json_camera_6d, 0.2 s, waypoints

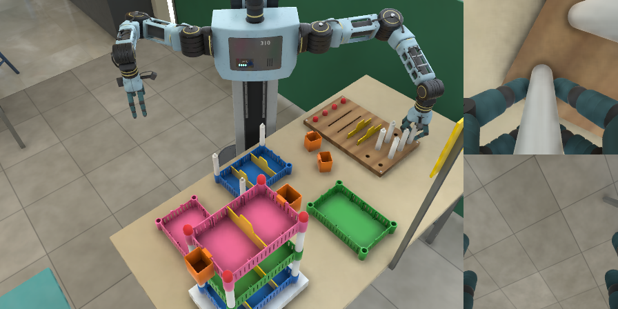R -356 -197 1485, 5 68 74, 19 72 -67, 112, tips 19 -66 131, 19 66 131, -19 66 131, -19 -66 131. L 716 -84 1537, 6 66 75, -93 -24 28, 15, tips 19 16 130, 19 -15 130, -19 -6 127, -19 7 127. Base. Camera 1144, -5 -68 -74
{"right": {"position": [-0.356, -0.197, 1.485], "rotation": [0.980, -0.176, 0.096, 0.194, 0.715, -0.671], "gripper": 0.112, "thumb": [0.019, -0.066, 0.131], "index": [0.019, 0.066, 0.131], "middle": [-0.019, 0.066, 0.131], "ring": [-0.019, -0.066, 0.131]}, "left": {"position": [0.716, -0.084, 1.537], "rotation": [-0.363, 0.712, -0.601, -0.930, -0.237, 0.280], "gripper": 0.015, "thumb": [0.019, 0.016, 0.130], "index": [0.019, -0.015, 0.130], "middle": [-0.019, -0.006, 0.127], "ring": [-0.019, 0.007, 0.127]}, "base": [0.000, 0.000, 0.000]}

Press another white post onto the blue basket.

{"right": {"position": [-0.356, -0.197, 1.485], "rotation": [0.980, -0.177, 0.095, 0.194, 0.715, -0.671], "gripper": 0.112, "thumb": [0.019, -0.066, 0.131], "index": [0.019, 0.066, 0.131], "middle": [-0.019, 0.066, 0.131], "ring": [-0.019, -0.066, 0.131]}, "left": {"position": [0.715, -0.096, 1.523], "rotation": [-0.362, 0.712, -0.601, -0.930, -0.236, 0.281], "gripper": 0.000, "thumb": [0.019, 0.006, 0.127], "index": [0.019, -0.002, 0.125], "middle": [-0.019, 0.000, 0.125], "ring": [-0.019, 0.002, 0.125]}, "base": [0.000, 0.000, 0.000]}
